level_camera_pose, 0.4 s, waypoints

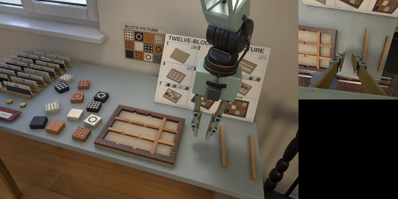R 197 532 535, -2 100 0, 95 2 -30, 29. Camera 614, 2 60 80, 100 -3 0
R549633384498600500595502470029

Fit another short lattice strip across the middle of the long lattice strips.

R588635374500600500595500470029
